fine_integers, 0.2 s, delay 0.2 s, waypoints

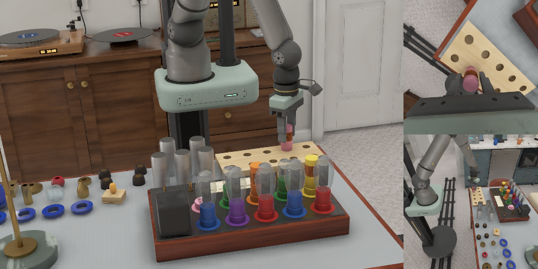R 430 210 66, 0 0 -100, 72 -69 0, 41. Base. Camera 1767 -186 675, -91 11 -39, 15 99 -7
42995,21036,6628,28869,12304,-45,4063,0,0,0

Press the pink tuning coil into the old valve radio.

42997,21036,6644,28869,12302,-44,63,3,60,0
